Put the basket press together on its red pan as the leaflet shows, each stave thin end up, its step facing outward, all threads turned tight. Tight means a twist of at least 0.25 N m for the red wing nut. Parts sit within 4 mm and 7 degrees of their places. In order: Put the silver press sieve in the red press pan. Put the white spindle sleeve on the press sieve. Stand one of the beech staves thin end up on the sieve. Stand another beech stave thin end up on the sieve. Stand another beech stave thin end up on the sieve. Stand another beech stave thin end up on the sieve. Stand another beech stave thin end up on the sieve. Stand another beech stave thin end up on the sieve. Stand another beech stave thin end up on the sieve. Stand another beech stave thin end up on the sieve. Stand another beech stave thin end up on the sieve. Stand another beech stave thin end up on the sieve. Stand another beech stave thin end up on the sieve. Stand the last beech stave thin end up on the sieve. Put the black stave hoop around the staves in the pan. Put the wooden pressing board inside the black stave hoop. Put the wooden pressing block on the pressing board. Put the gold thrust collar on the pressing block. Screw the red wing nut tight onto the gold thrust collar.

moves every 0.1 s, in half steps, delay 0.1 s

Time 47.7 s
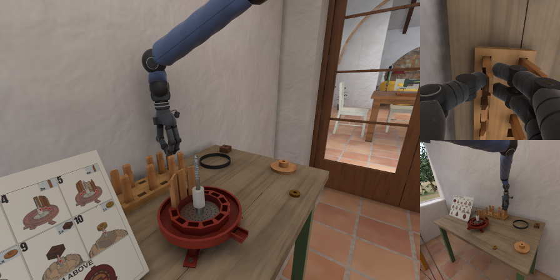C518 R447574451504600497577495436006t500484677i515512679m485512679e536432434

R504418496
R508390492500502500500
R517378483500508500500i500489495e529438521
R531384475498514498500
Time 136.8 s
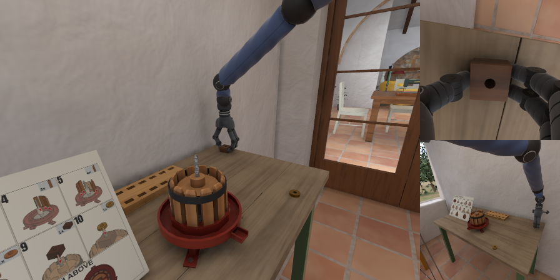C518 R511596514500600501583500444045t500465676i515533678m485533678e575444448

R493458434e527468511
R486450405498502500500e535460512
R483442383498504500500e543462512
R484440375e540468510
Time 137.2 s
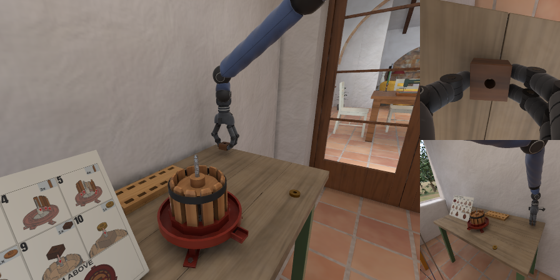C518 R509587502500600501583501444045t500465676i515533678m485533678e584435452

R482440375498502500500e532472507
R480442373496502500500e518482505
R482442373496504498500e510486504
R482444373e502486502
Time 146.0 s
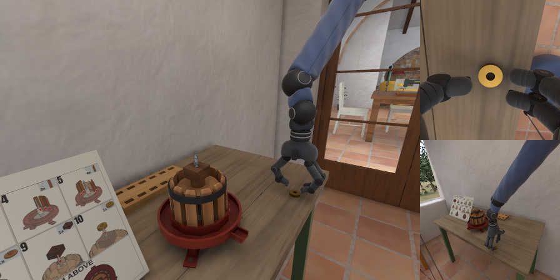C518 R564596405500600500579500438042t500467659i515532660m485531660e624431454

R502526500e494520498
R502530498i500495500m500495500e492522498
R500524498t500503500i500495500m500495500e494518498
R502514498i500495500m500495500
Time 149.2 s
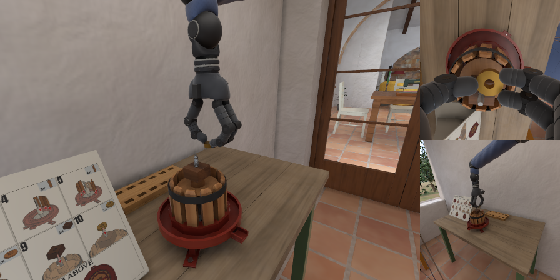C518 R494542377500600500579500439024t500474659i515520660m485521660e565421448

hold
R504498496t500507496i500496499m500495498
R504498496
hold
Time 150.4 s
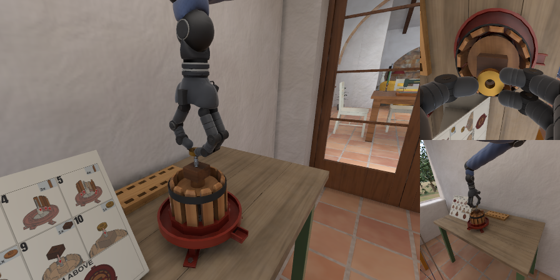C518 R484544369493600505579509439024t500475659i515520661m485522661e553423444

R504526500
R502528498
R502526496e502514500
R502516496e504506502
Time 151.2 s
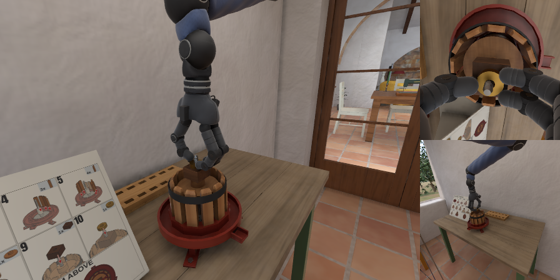C518 R484552369492600505579509439024t500474659i515520661m485522660e552427443

Rt500506497
R502500496t500503499i500498499m500497499
Rt500499500i500501500m500501500
R502498498t500498500i500502500m500502500
R502494498t500497500i500504500m500504500
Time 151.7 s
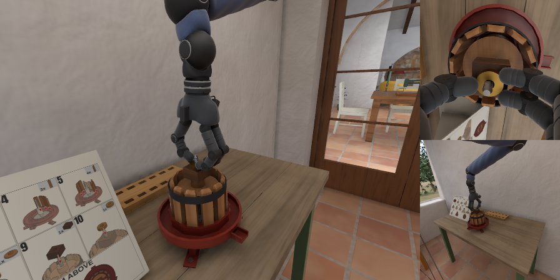C518 R484552369492600505579509439025t500474659i515520661m485521660e552428443

R500476498t500496500i500505500m500505500
R494458498t500493500i500510500m500509500
R470442501500496500500t500495500m500507500
R438438509500490498500
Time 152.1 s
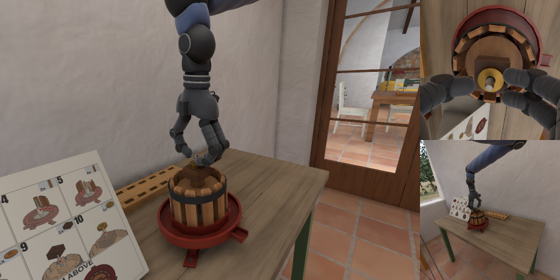C518 R484549369492600505579509439033t500470659i515525661m485526660e553426443

R407450514498486496500
R383468519498482496500e443480473
R375482520500480496500t500501500e430486465
R373488520500480498500i500500499e426490459
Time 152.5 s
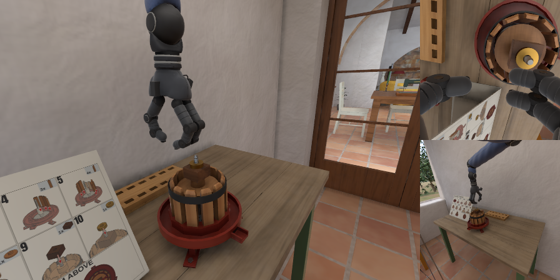C518 R466538372494600502584507447043t500466659i515532661m485532660e545420440

R375494518500480498500e426498455
R375496516500480500500e422498449
R376506510502480498500
R374504506502480498500
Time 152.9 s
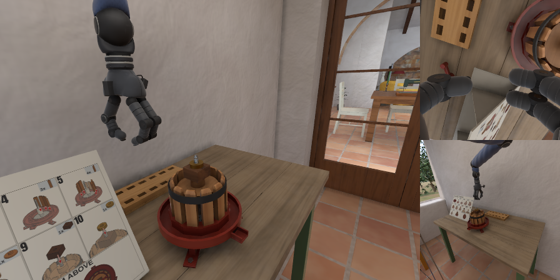C518 R438538376497600500592503460042t500467659i515532660m485532660e528419430

R375516492502480498500
R379524477500482500500e406516408
R396540461502484500500
R416558452502486502500
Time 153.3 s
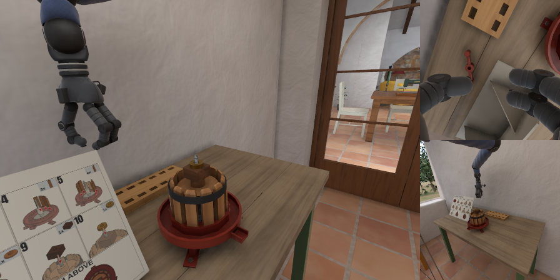C518 R411541375500600499596500474042t500467659i515532660m485532660e507420412

R440586455502490502500
R461608468502494502500
R475622477502496502500
R485626485502496504500
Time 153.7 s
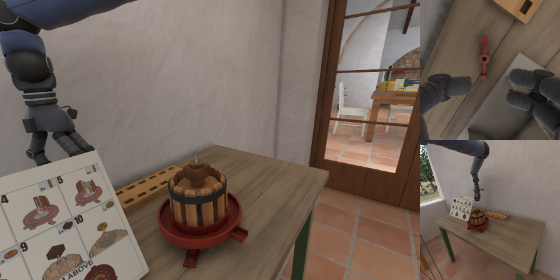C518 R397558367501600499598499481042t500467659i515532660m485532660e493431393

R494624490
R498614494
R502588494
R504558496502500502500
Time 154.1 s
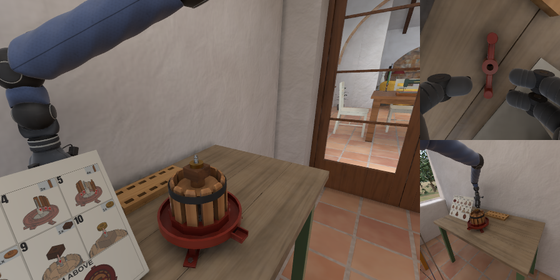C518 R394584365501600499599499483042t500467659i515532660m485532660e489448381

R506528498
hold
hold
hold
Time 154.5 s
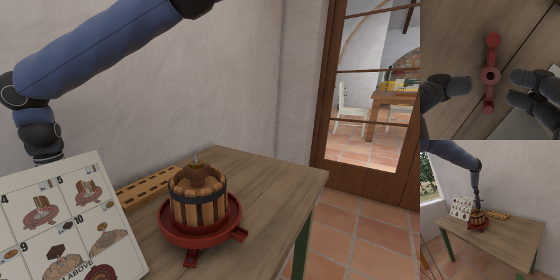C518 R394592365500600500599500483042t500467659i515532660m485532660e489453378

R502520500t500505499i500496500m500495499
R502540502i500495500
R504544500500500502500t500505500i500495500m500495500
R502528500t500503500i500495500m500495500
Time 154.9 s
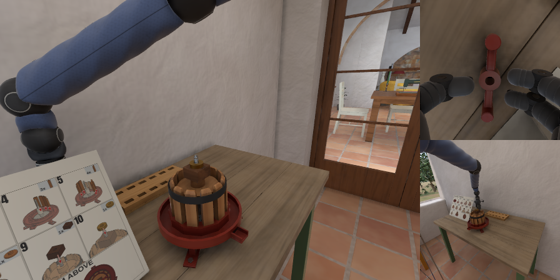C518 R394597365501600500599499483036t500471658i515529660m485529660e488457375

R504514498i500495500m500495500
Rt500502500i500495500m500495500
R502496498t500503500i500495500m500495500
Rt500504500i500495500m500495500
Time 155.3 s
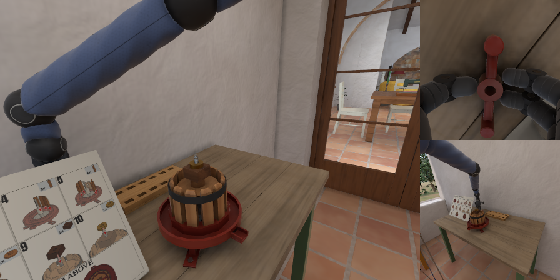C518 R394602366500600500599500483027t500474659i515523660m485523660e489460374

Rt500499500i500495500m500495500
Ri500495500m500501500
Rt500502499i500499500m500499499
Rt500507497i500498498m500496498
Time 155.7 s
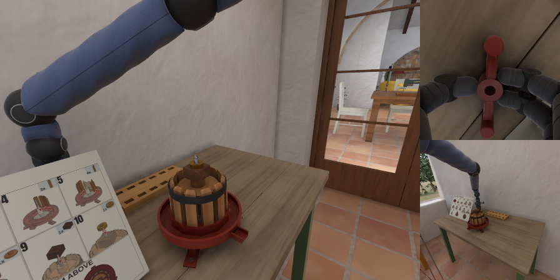C518 R394602366499600500599501483023t500474659i515518660m485519660e489460374

Rt500508497i500497498m500495498
R504494498
R504476498t500507498i500495498m500494498
R506452500
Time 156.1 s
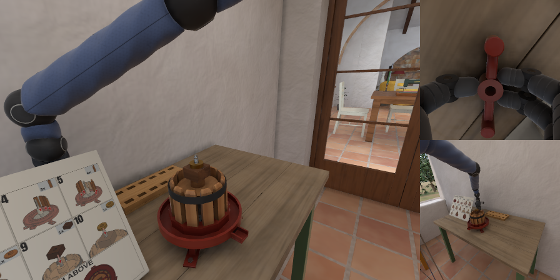C518 R394602366499600500599501483020t500476658i515518660m485519660e489459374

R515420513i500494497m500493497
R531400529t500507497i500493497m500492497e517432569
R550402554500498498500t500508496i500492496m500491496
R571418569
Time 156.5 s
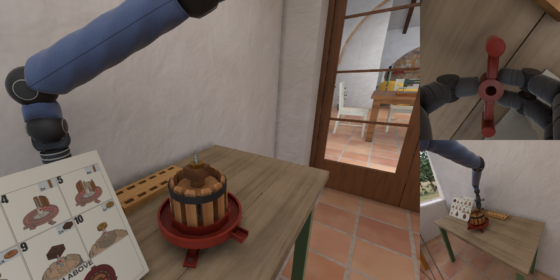C518 R397587368499600500599501483020t500477659i515518660m485519660e493449387

R591436568498496498500
R604440551498496498500
R615442525500496498500
R618438499500494498500
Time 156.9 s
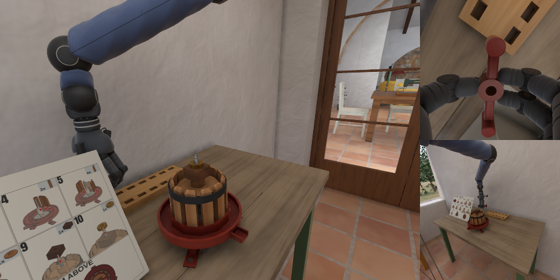C518 R414573382498600500599502486019t500477658i515518660m485519661e508436410

R619438477e567462565
R617438465498496496500e562464555
R614440455498494496500e556470546
R612442453e556474542
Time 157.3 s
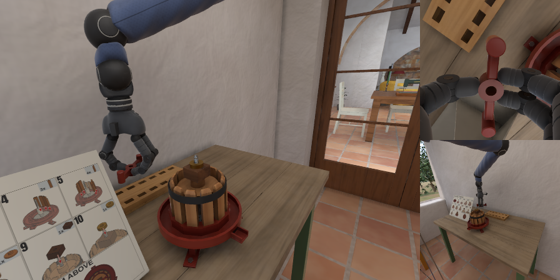C518 R439560379498600501599502489019t500477658i515518660m485519661e525427427

R610442451500496496500e552476536
R606444451500494496500e543478528
R600448452e539480524
R592452456498496496500e535482520
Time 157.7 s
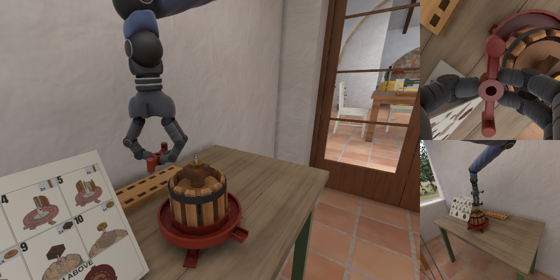C518 R462549369498600501600502493019t500477658i515518660m485519661e536421435

R572462465
R551470476
R525484487500498498500
R510494494500498498500
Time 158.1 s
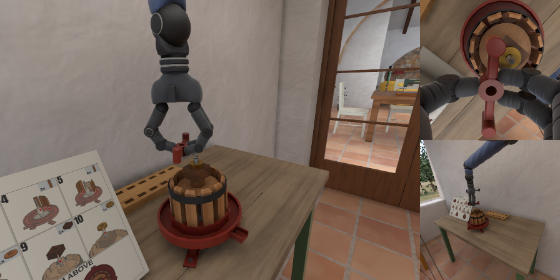C518 R478541363499600500600502495019t500477658i515518660m485519661e543418439

hold
hold
R510496508498500496500
R521498521498500494500
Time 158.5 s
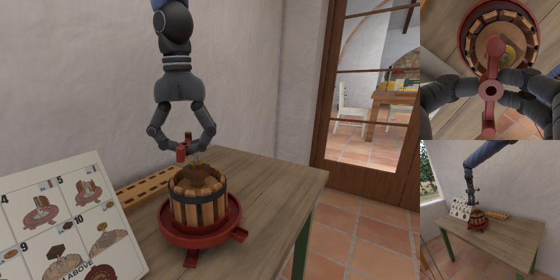C518 R478541362499600500600501496019t500477658i515518660m485519661e543418439

R527504531498500492500
R527512531498500492500
R517518517
R506520506500504498500
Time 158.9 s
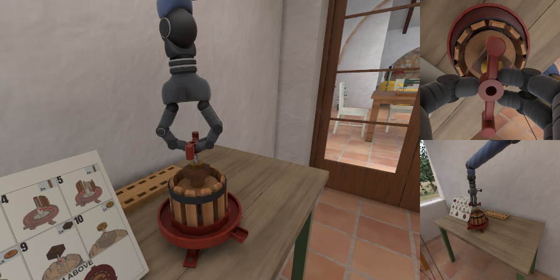C518 R483542368504600498600496496019t500477658i515518660m485519661e548419442

R500510498500530500500
R502500496500558500500e516510507
R504500498500582500500
R504500498500596500500e522514509
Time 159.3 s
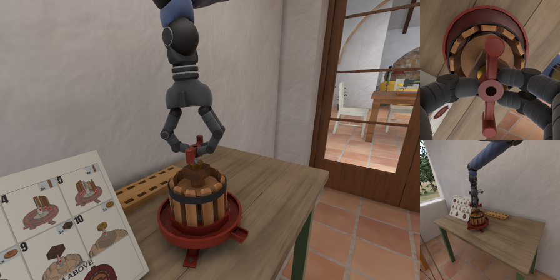C518 R484545369505600497597495475019t500477658i515518660m485519660e550421442

R504500498502600500500t500507498i500492496m500491495
R504500498502598500500
R504500498500598500500e524514509
R504500498500598500500
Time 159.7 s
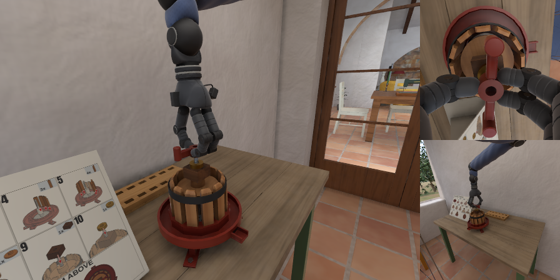C518 R484545369502600495557495418019t500477658i515518660m485519660e554424444

R504500498500598500500
R504500498502596500500e518516507
R506500498502592500500
R504496498500562500500e510502504
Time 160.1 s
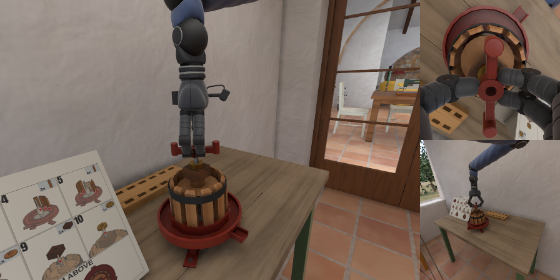C518 R484545369498600495489494401019t500477658i515518660m485519660e558426445

R504492498500526500500
hold
hold
R504494498t500506498i500493496m500491496
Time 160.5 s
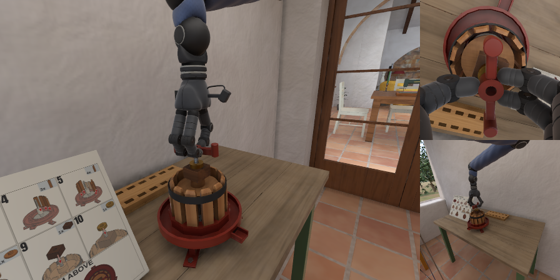C518 R484545369496600496462495408019t500477659i515518660m485520660e558426445

R504498498t500503499i500497498m500496498
Rt500499500i500501500m500501500
R502498496t500498500i500502500m500502500
R500496492t500497500i500503500m500503500
R497492488t500496500i500504500m500503500
R493486480504500496500t500490501i500512500m500510500
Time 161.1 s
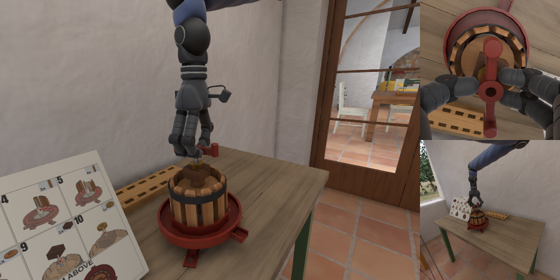C518 R485545369496600496462495408024t500475659i515520660m485522661e558426445

R493480470508500494500t500484505i500519508m500517507e441476475
R502478460508498496500t500476515i500524518m500522517e443456477
R516480449504498498500t500467514i500521514m500520514e453454478
R527488433t500469509i500520507m500521507e453464478
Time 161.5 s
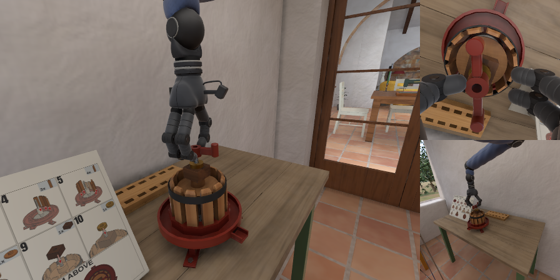C518 R484542364499600499462499408062t500455667i515540670m485540670e548421441

R522494419t500484503i500519502m500521503e443484471
R490496418t500498500i500516501e430498461
R457498430
R428500459t500505500
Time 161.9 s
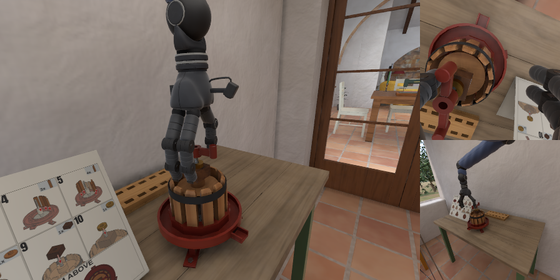C518 R486541348499600500462500407117t500426676i515564678m485566678e535417434

R418500494
R432498535t500503500
R455498566t500502501e529492521
R494498580e554492536
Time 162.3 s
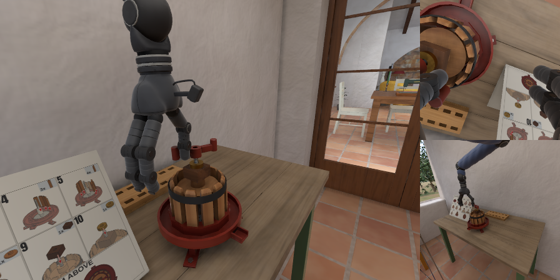C518 R471541346501600500462500407114t500432676i515568678m485568678e527417429

R531498577e572496547
R564498551t500497500
R581498518
R579500474t500496499
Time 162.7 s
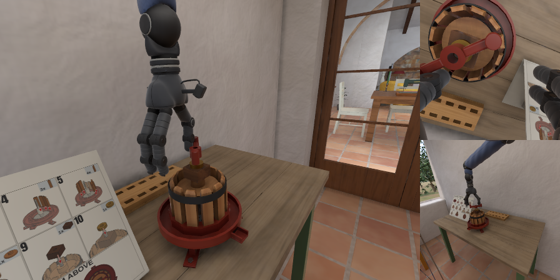C518 R475542362500600499462499407112t500434677i515568678m485568678e540416437

R563498441e494506498
R529498419e455502476
R490498414
R453500430
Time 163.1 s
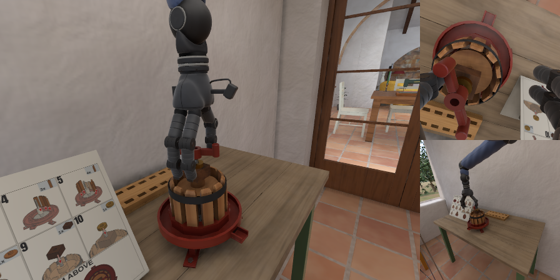C518 R487542352499600500463499407117t500428676i515568678m485568678e539417437

R430500459
R422498500t500503501
R430498537e498494500
R457498568e529490521
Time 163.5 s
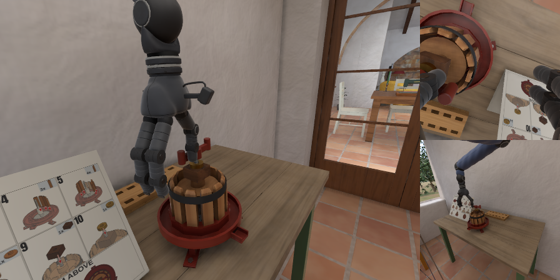C518 R474542344500600500462500407116t500429676i515568678m485568678e527418429

R492498580t500501500
R533500573t500499500
R564500553
R583498514
